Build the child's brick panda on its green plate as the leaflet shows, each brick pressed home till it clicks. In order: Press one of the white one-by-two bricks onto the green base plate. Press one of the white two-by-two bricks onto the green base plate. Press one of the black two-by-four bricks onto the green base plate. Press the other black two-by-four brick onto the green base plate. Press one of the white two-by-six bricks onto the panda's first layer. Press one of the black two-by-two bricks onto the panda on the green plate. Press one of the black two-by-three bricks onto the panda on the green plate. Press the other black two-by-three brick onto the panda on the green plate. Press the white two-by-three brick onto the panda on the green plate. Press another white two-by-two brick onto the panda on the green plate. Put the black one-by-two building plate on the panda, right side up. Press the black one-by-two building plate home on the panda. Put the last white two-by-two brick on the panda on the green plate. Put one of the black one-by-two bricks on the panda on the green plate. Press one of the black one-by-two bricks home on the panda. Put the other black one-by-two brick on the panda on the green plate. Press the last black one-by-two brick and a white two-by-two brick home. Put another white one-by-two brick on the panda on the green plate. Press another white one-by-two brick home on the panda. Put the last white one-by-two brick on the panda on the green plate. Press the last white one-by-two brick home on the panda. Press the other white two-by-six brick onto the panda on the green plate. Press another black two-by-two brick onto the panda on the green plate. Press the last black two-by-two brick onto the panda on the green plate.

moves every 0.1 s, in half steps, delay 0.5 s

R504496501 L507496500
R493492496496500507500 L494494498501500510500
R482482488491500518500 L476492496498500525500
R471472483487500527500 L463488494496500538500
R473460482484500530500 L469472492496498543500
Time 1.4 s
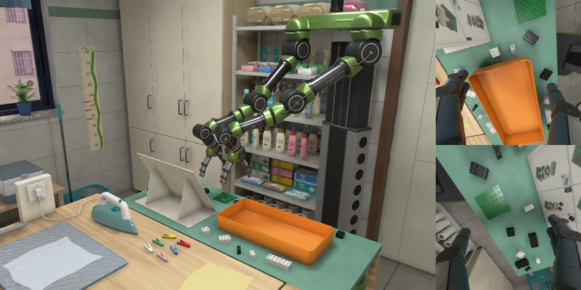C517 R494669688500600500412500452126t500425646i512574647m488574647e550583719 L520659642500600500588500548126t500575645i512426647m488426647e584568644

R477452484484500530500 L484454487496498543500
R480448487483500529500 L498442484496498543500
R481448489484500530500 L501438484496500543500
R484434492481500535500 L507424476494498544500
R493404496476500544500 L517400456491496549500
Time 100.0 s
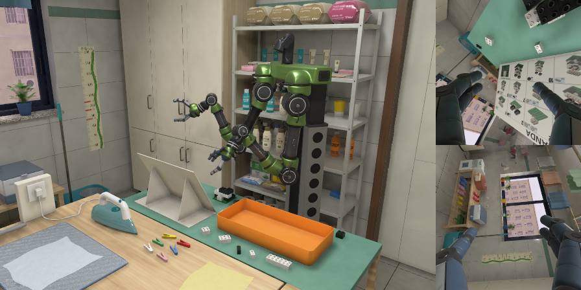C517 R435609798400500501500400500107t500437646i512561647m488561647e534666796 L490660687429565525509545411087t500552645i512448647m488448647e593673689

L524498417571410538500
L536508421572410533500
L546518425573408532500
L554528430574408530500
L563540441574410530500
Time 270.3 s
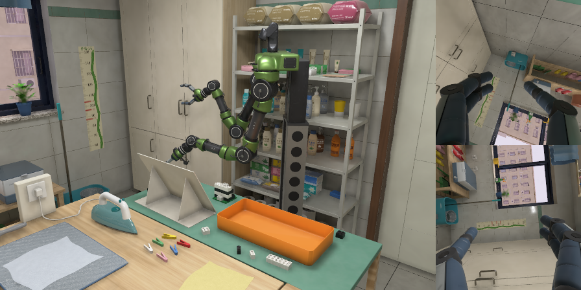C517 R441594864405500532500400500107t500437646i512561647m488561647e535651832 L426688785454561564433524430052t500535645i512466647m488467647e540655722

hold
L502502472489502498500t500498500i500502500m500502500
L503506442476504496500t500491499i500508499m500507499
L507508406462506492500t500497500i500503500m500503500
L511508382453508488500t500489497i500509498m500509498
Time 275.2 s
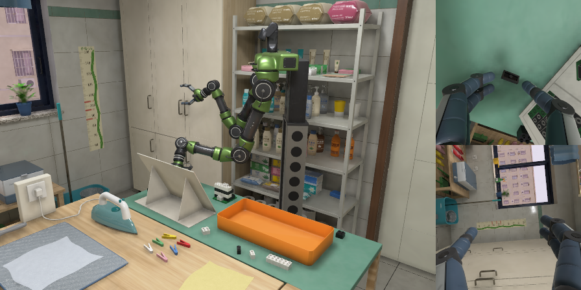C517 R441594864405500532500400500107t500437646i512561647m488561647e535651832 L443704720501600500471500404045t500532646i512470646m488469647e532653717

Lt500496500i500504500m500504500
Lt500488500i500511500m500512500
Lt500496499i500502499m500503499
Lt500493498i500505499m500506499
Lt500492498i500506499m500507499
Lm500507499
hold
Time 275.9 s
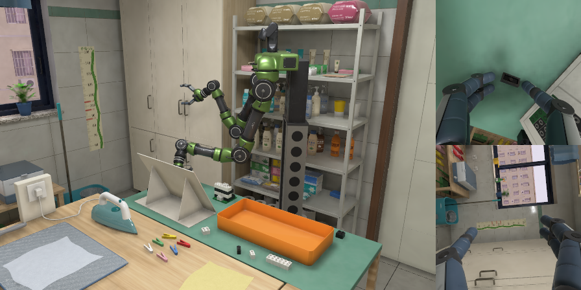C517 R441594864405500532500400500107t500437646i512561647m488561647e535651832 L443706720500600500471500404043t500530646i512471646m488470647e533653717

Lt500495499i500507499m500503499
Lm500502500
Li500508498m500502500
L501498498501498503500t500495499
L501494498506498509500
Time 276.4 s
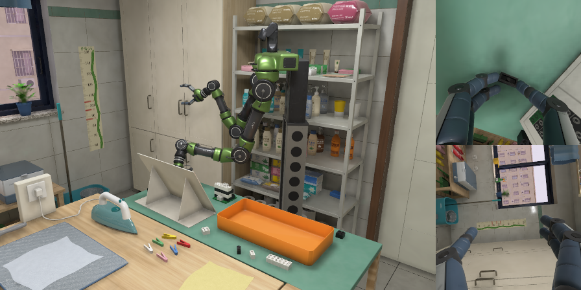C517 R441594864405500532500400500107t500437646i512561647m488561647e535651832 L443706720500600500471500404024t500521644i512477646m488481646e533654717

L504488498514500519500
L508486496521500531500
L509490494527500539500
L509494494530500544500
L508496496530500544500
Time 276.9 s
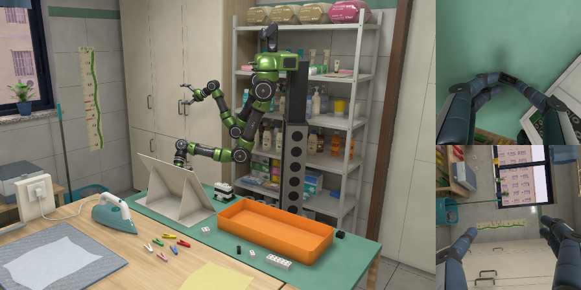C517 R441594864405500532500400500107t500437646i512561647m488561647e535651832 L443706720499600500471500404023t500520645i512477647m488484645e533654717

L509500494530500544500i500509498m500501500
L508502496530500544500
L508506496528500538500
L507510497522500532500
L507508497
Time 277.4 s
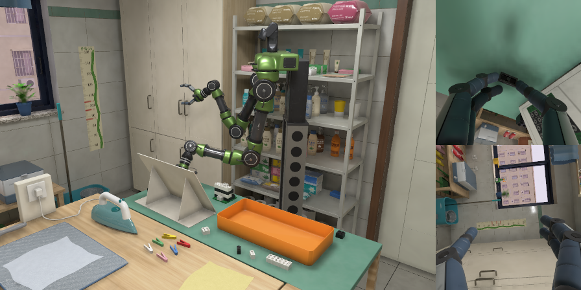C517 R441594864405500532500400500107t500437646i512561647m488561647e535651832 L444704719474595518470509405022t500520645i512477647m488484645e546657713

L506506499506500509500
hold
hold
hold
hold
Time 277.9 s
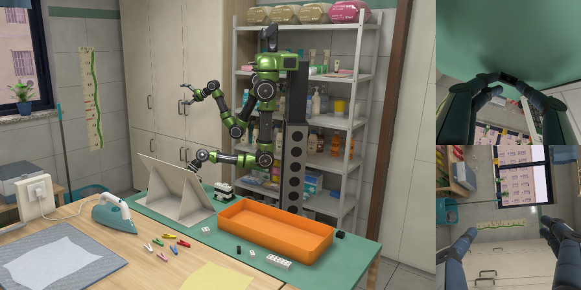C517 R441594864405500532500400500107t500437646i512561647m488561647e535651832 L444704719449578535466519408022t500520645i512477647m488485645e564658710

hold
L500500500
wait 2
Lt500497499i500505499
Lt500501500i500501500
L501500498t500502500i500499500m500498500
Lt500503500i500497500m500497500
Lt500504500i500496499m500495500
Lt500510501i500492500m500489501
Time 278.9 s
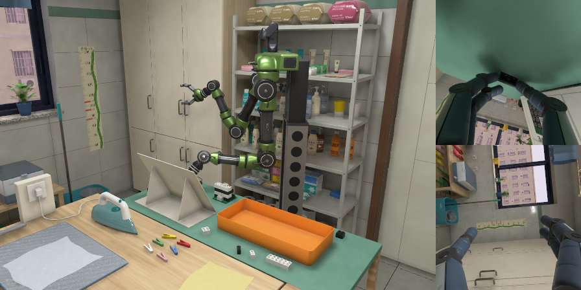C517 R441594864405500532500400500107t500437646i512561647m488561647e535651832 L444705719447577536465520408022t500520645i512477647m488485645e566658710

Lt500516501i500491500m500485501
Lt500518501i500494500m500487501
Lt500517501
Lt500514501
Lt500512501
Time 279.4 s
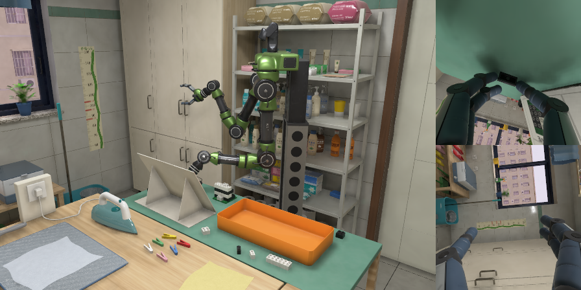C517 R441594864405500532500400500107t500437646i512561647m488561647e535651832 L444705719447577536465520408027t500522644i512473647m488481645e566658710

hold
hold
Lt500507501m500499500
hold
Lt500506501
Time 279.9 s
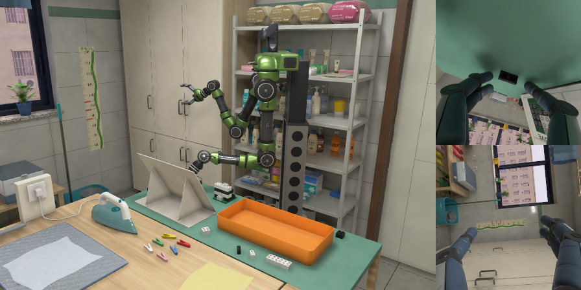C517 R441594865405500532500400500107t500437646i512561647m488561647e535651832 L444704719447576536465519408053t500537645i512466647m488467646e566658710

Lt500505501
hold
Lt500504501
hold
L503500499t500504501
L503486499t500504501
L501470498t500503501
L501456498t500499500
L501460498t500496499
L503476499t500495499
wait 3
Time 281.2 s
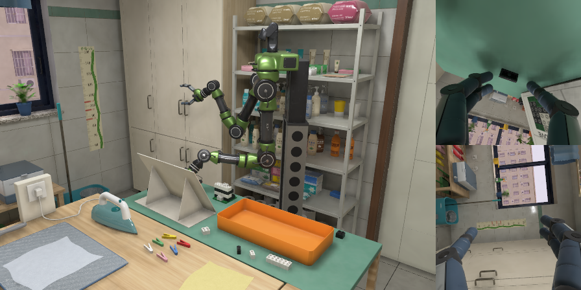C517 R440594864405500532500400500107t500437646i512561647m488561647e535651832 L444701719447577536465519408057t500541646i512466647m488467646e566658710

hold
hold
hold
hold
hold
L498498503486498481500t500497500i500503500m500503500
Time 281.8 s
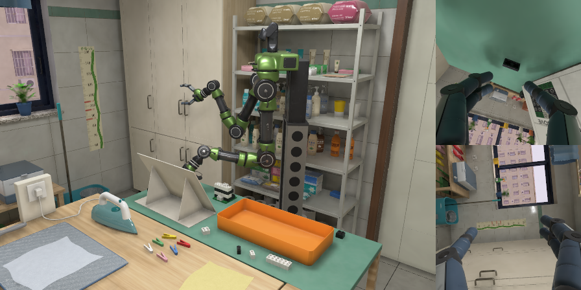C517 R441594864405500532500400500107t500437646i512561647m488561647e535651832 L444697719447577536465520408052t500536645i512466647m488467646e566658710

L496496507473496461500i500503499m500502500
L491492513458496436500t500489498i500509498m500508499
L490492515450494423500t500497500i500503500m500502500
L492496516454494428500t500501500i500499500m500500501
L495504511463494444500t500504501i500497501
L500506507477496466500m500498500
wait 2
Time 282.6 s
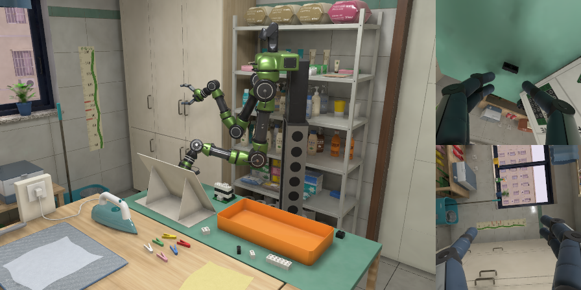C517 R441594864405500532500400500107t500437646i512561647m488561647e535651832 L444697719469593521471512405041t500529645i512471646m488471646e554658711

hold
hold
hold
hold
hold
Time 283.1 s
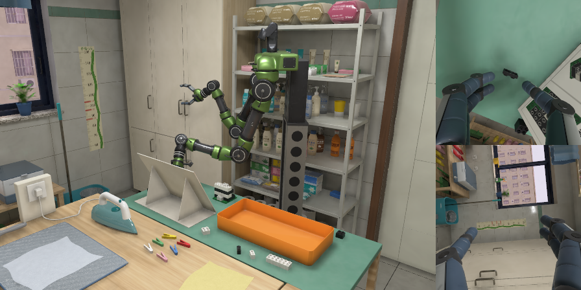C517 R441594864405500532500400500107t500437646i512561647m488561647e535651832 L443698721500600500476500403046t500532646i512469647m488469646e531653718

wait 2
L502516497
L503532495
L505540496
L504534498
L503522499
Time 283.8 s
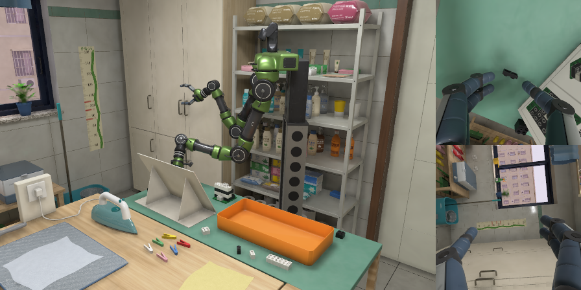C517 R441594864405500532500400500107t500437646i512561647m488561647e535651832 L443698721500600500476500403046t500532646i512469647m488469646e531653718

hold
hold
hold
Lt500496500i500504500m500504500
Lt500488500i500512500m500511500
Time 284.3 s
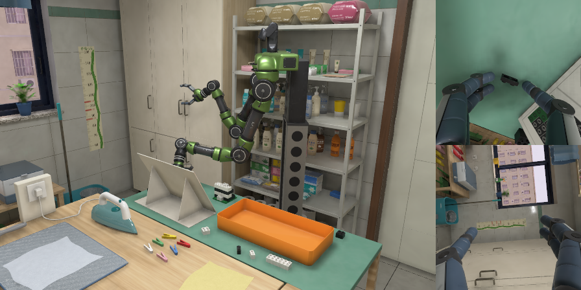C517 R441594864405500532500400500107t500437646i512561647m488561647e535651832 L444705721500600500476500403046t500532646i512469647m488469646e532653718

Lm500511500
Lt500497500i500502500m500502500
Lt500494498i500505499m500504499
Lt500493497i500506498m500505499
Lt500492498
Li500507498
Li500508498
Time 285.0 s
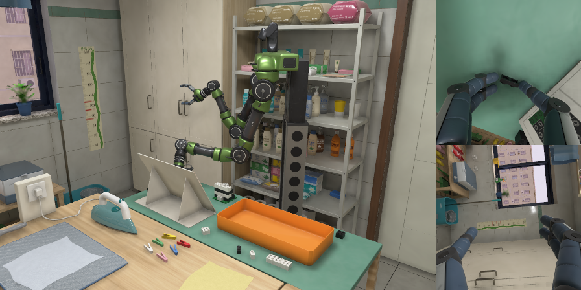C517 R441594864405500532500400500107t500437646i512561647m488561647e535651832 L444706721500600500476500403030t500524646i512477647m488477646e532653718

Lm500502500
Li500509498
hold
L501498498502502501500
L504494498507502512500
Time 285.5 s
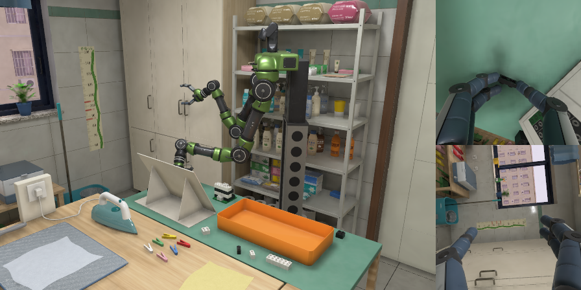C517 R441594864405500532500400500107t500437646i512561647m488561647e535651832 L444706721500600500476500403023t500520645i512477647m488482645e532653718

L505488496515500524500
L508488496522500536500
L509490494528500545500
L511494495530500549500
L511494495532500550500
L508498496532500550500
L508500496532500550500
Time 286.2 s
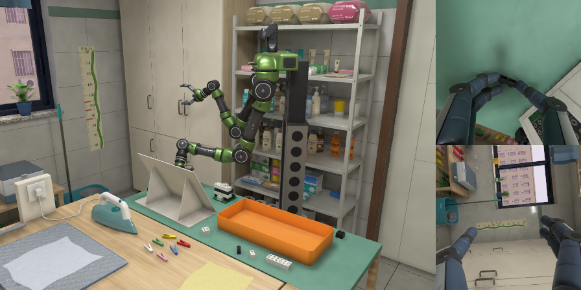C517 R440594864405500532500400500107t500437646i512561647m488561647e535651832 L444705720494600503476502403022t500520645i512477647m488484645e536654716

L508502496532500550500
L511504495532500550500
L509510497528500545500
L509512497522498536500
L506510499513498523500
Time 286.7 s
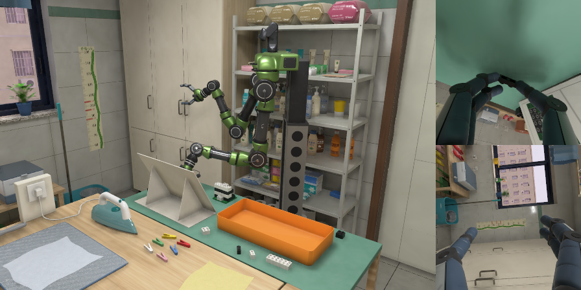C517 R441594864405500532500400500107t500437646i512561647m488561647e535651832 L445703720460588525473514405022t500520645i512477647m488484645e557658711

hold
hold
L501500498
hold
Lt500496499i500507498
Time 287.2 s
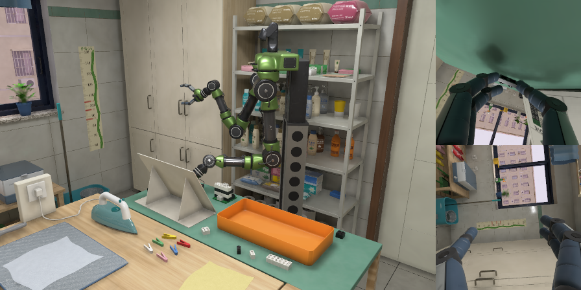C517 R441594864405500532500400500107t500437646i512561647m488561647e535651832 L445704720433562541466524409022t500520645i512477647m488484645e575657710

Lt500499500i500503500
Lt500501500i500499500m500499500
Lt500502500i500498500m500498500
Lt500503500i500497500m500496500
Lt500505500i500496500m500495500
Lt500514500i500489500m500485501
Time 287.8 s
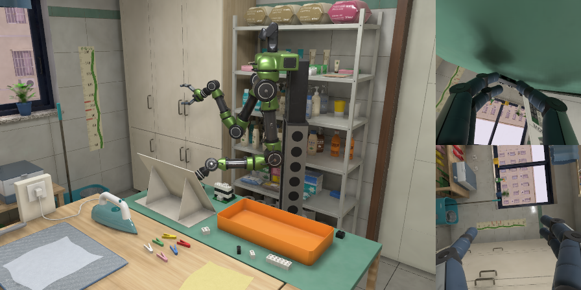C517 R441594864405500532500400500107t500437646i512561647m488561647e535651832 L445705720430557542465524409022t500520645i512477647m488484645e576657710

Lt500516500i500492499m500486501
Lt500516500m500488501
Lt500513500
Li500499500
Lt500508501
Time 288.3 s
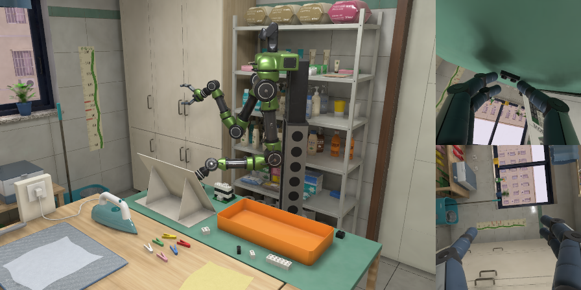C517 R441594864405500532500400500107t500437646i512561647m488561647e535651832 L445705720430557542465524409030t500524645i512473647m488480645e576657710

hold
Lt500506501
Lt500505501
hold
Lt500504501
hold
L501502498t500504501
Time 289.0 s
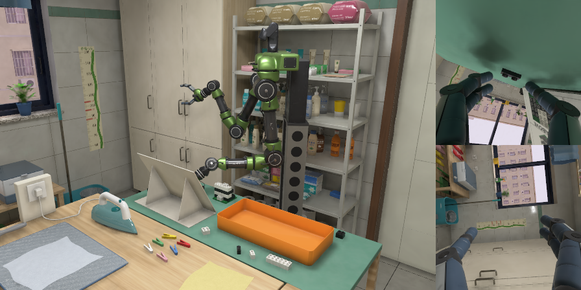C517 R441594865405500532500400500107t500437646i512561647m488561647e535651832 L445704720430557542465524409054t500538645i512466647m488466647e576657710

L501490498t500503501
L501476498
L501462498t500500501
L503456499t500496500
L503468499
Lt500496499
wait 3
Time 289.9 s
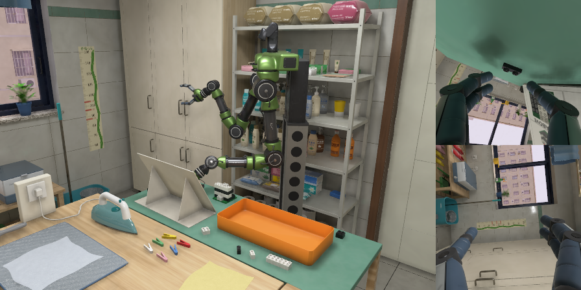C517 R440594864405500532500400500107t500437646i512561647m488561647e535651832 L445701719430558542465524409057t500540646i512466647m488466647e577657710

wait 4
L500474500
L500450500
L500436500
L503442499
L504462501
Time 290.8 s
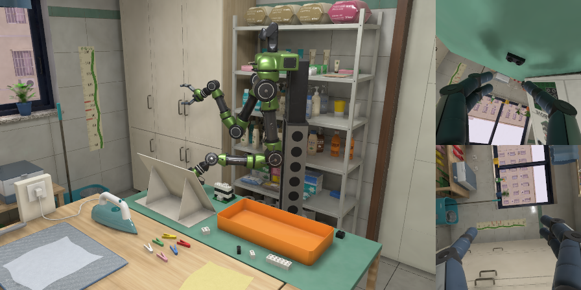C517 R441594864405500532500400500107t500437646i512561647m488561647e535651832 L445697719430557542465524409052t500535645i512466647m488466647e577657710

hold
hold
hold
hold
Lt500506502i500494502m500494502
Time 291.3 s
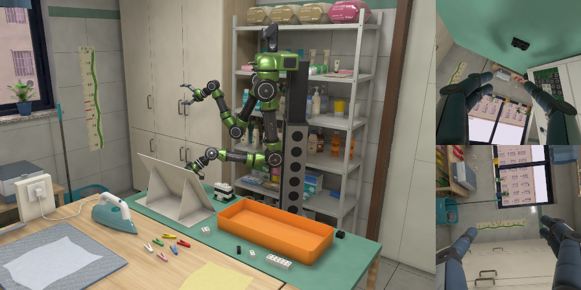C517 R441594864405500532500400500107t500437646i512561647m488561647e535651832 L445688719430557542466524409052t500535645i512466647m488466647e577657710

Lt500519503i500481503m500481503
Lt500530502i500473502m500473502
Lt500530499i500467498m500466498
Lt500522497i500476497
Lt500513497
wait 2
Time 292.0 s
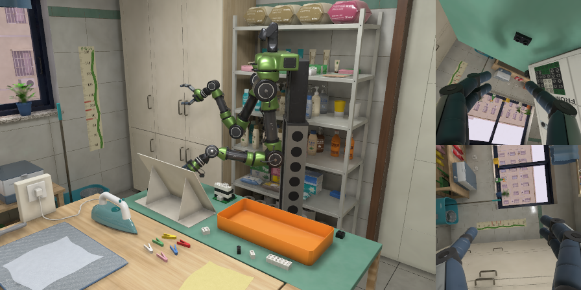C517 R441594864405500532500400500107t500437646i512561647m488561647e535651832 L445686720430558542465524409064t500541647i512460649m488460649e577657710

L487484501521488504500t500496500i500504500m500504500
L473470504542474509500t500488500i500511500m500512500
L456456502566456513500t500488500i500511500
L447448496582444514500t500489499i500510499m500510499
L445446485591436515500t500489499i500510499m500510499
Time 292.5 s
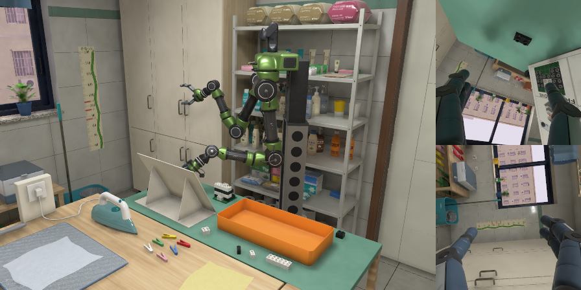C517 R441594864405500532500400500107t500437646i512561647m488561647e535651832 L445686720430558542465524409126t500574646i512427647m488427647e577657710

L448448473597432514500t500489500i500511500m500511500
L455454460596430511500t500488500i500512500m500512500
L462462453597428509500t500487496i500512498m500513497
L469474446595428508500t500488493i500512495m500512494
L476486443595426506500t500487486i500512488m500513487
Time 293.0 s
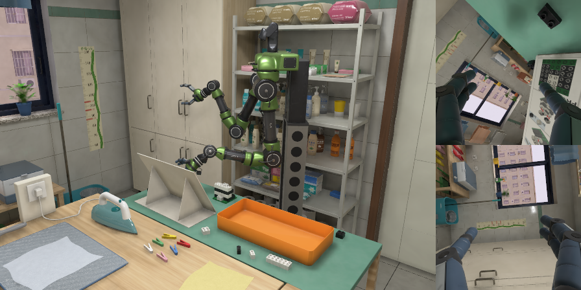C517 R441594864405500532500400500107t500437646i512561647m488561647e535651832 L438679720417537541483553417106t500562646i512439647m488439647e574657710

L486498442594426503500t500488487i500513486m500512487
L493510445594424500500t500488491i500511489m500511490
L503522449593424497500t500489496i500511494m500510495
L510530456593424495500t500490499i500510498m500510498
L519540467592424492500t500494500i500506500m500505500
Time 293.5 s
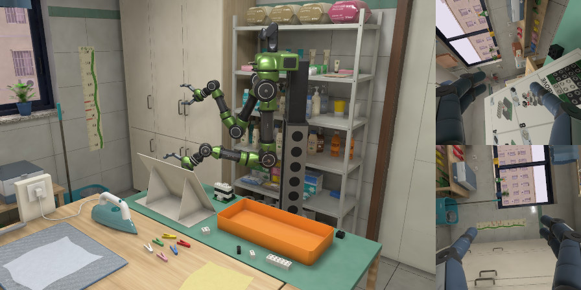C517 R441594864405500532500400500107t500437646i512561647m488561647e535651832 L428669711401509506507596474069t500543642i512457645m488458644e568658710

L525546481590422488500t500499500i500502500
L532552495589422485500t500496498i500503499m500503499
L537554510589422482500t500499500i500502500m500502500
L543554526588422480500t500496498i500503499m500502499
L544550539588420477500t500501500i500501500m500501500
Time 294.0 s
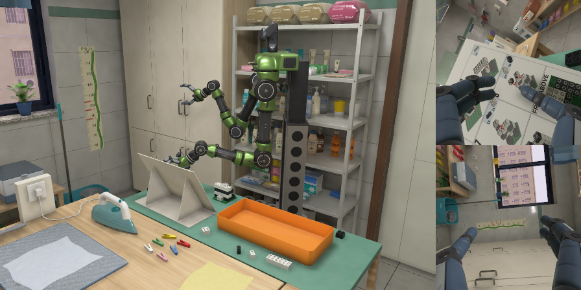C517 R441594864405500532500400500107t500437646i512561647m488561647e535651832 L426672698412522459500588548034t500526630i512474631m488475631e561658711

L544546556587420474500t500501500
L545542569587420471500
L542538581583422469500t500501501
L537538585577428467500
L527546571561444473500
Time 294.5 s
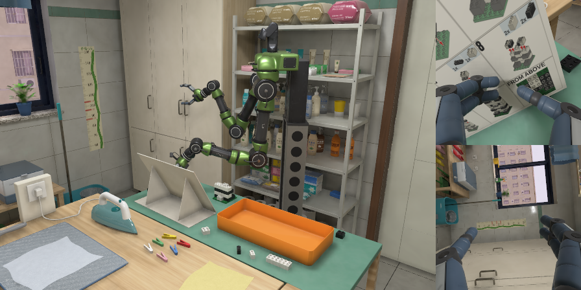C517 R441594864405500532500400500107t500437646i512561647m488561647e535651832 L434684697448566446464541584025t500521629i512479630m488479630e554658711

L518550548541462482500
L511538524521480490500
L506518509
hold
hold
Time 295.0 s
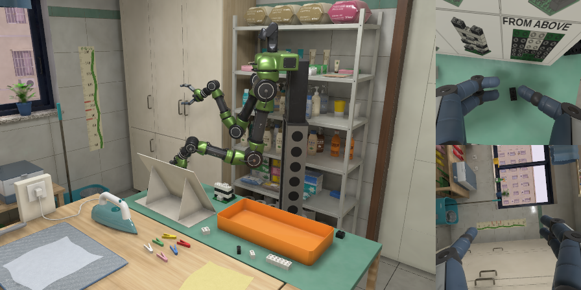C517 R441594864405500532500400500107t500437646i512561647m488561647e535651832 L444695713490598482421503562026t500522629i512479630m488479630e548657711

hold
hold
hold
hold
hold
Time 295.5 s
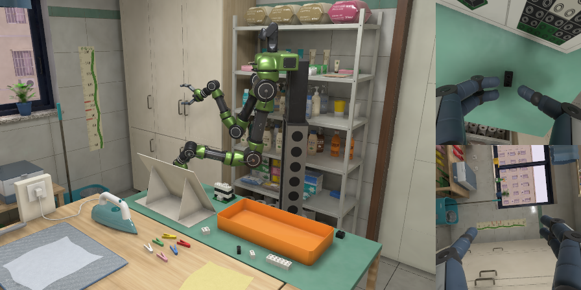C517 R441594864405500532500400500107t500437646i512561647m488561647e535651832 L446702720500600500412500548026t500523629i512479630m488479630e548657711

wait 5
L502516501
L502534501
L503542499
L503536499
L503522499
L503510499502500501500
hold
L503500499
hold
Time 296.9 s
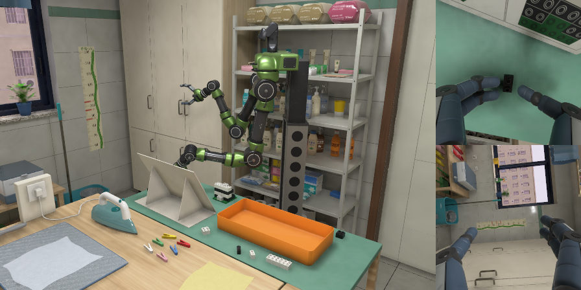C517 R441594864405500532500400500107t500437646i512561647m488561647e535651832 L446708720500600500412500548026t500523629i512479630m488479630e548657711

Lt500496500i500504500m500504500
Lt500495500
Li500505500m500505500
Lt500495500i500505500m500505500
Lt500495500i500504500m500504500
Li500505500m500505500
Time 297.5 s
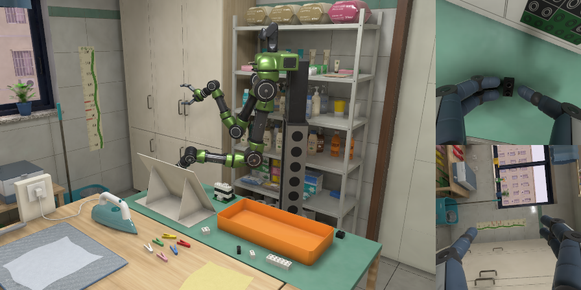C517 R441594864405500532500400500107t500437646i512561647m488561647e535651832 L446710720500600500412500548026t500522629i512479630m488479630e548657711

Lt500495500i500505500m500505500
Lt500499500i500501500m500501500
Lt500498498i500501499m500501499
hold
Lt500496498i500503499m500503499
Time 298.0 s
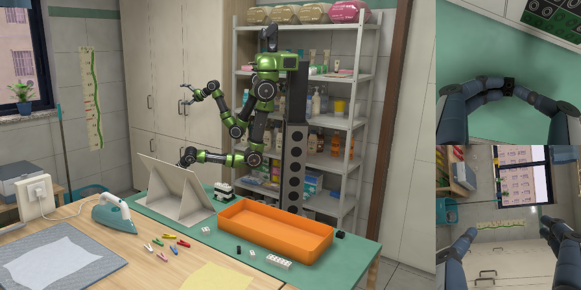C517 R441594864405500532500400500107t500437646i512561647m488561647e535651832 L446710720500600500412500548013t500516629i512485630m488486630e548657711

Li500503499m500503499
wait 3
L500500500
L500498500
hold
hold
L503498499
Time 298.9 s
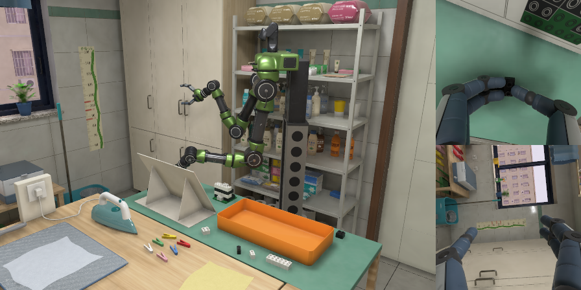C517 R441594864405500532500400500107t500437646i512561647m488561647e535651832 L446709720500600500412500548008t500512628i512487630m488487630e548657711

hold
L503498499
L501496498t500497499i500503499m500503499
L501494498
L500490500t500496498
L502486501i500504498m500504498
L502480501
L503476499
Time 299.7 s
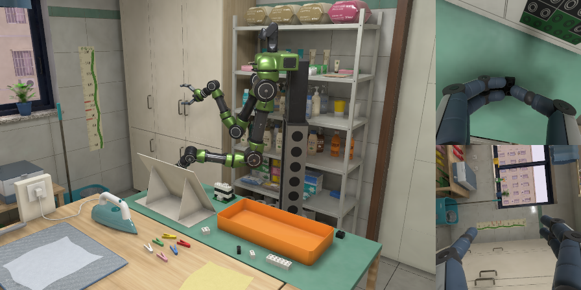C517 R441594864405500532500400500107t500437646i512561647m488561647e535651832 L446709720500600500412500548007t500512628i512488630m488488630e548657711

L501476498t500495497
L501480498
L501486498
hold
hold
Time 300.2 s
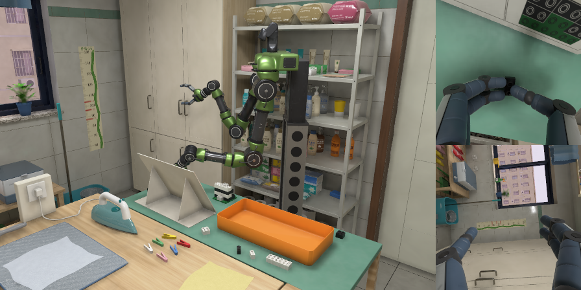C517 R441594864405500532500400500107t500437646i512561647m488561647e535651832 L446707720500600500412500548006t500512628i512488630m488488630e548657711

hold
L502478501
L502454501
L500426500
L501412498
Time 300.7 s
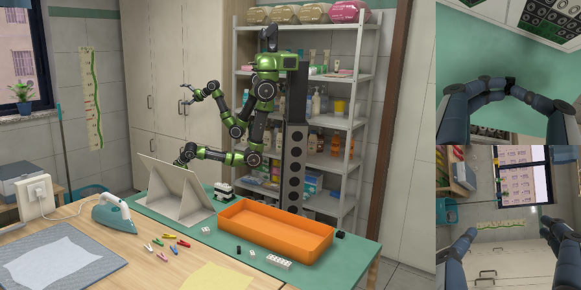C517 R441594864405500532500400500107t500437646i512561647m488561647e535651832 L446703720500600500412500548006t500512628i512488630m488488630e548657711

L501410498
L503422499
L503450499
hold
L500492500
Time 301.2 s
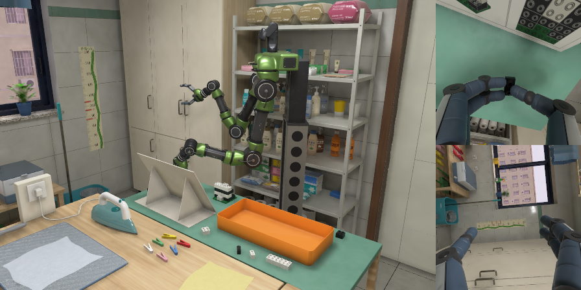C517 R441594864405500532500400500107t500437646i512561647m488561647e535651832 L446697720500600500412499548006t500512628i512488630m488488630e547657711

hold
hold
B500500501
B497504510
B491510525
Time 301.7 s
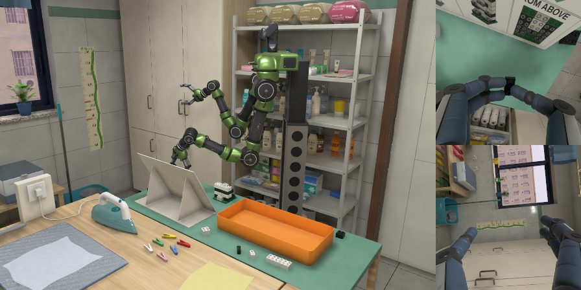C517 R441594864405500532500400500107t500437646i512561647m488561647e535651832 L446682720500600500412499548006t500512628i512488630m488488630e543656711

B484515542
B479520554
L507498493 B477523562
B477523563
B478521558
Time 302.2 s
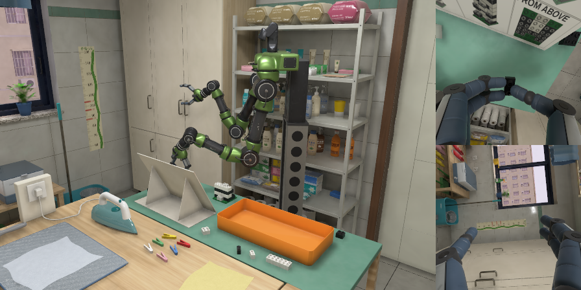C517 R440594863405500531500400500107t500437646i512561647m488561647e535651831 L447682718500600500412500547006t500512628i512488630m488488630e544656710

B482517548
B488512534
B495505516
hold
hold
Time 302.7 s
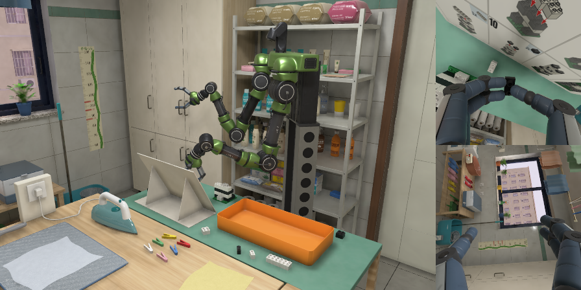C517 R434593819401499511500400500107t500437646i512561647m488561647e533651809 L470682679500600501404499528006t500512628i512488630m488488630e567656691

hold
hold
L507498497500500500500
hold
hold
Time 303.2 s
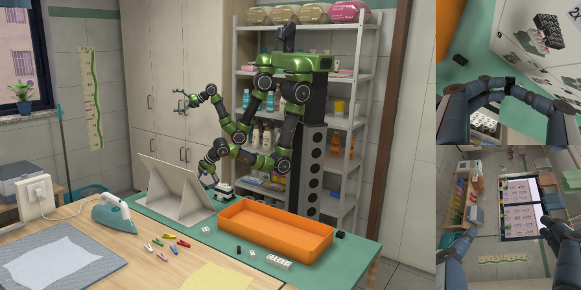C517 R434594797400500501500400500107t500437646i512561647m488561647e533651797 L485682662499600501402499518006t500512628i512488630m488488630e579656684

hold
L502498501
hold
hold
L504488501500508500500
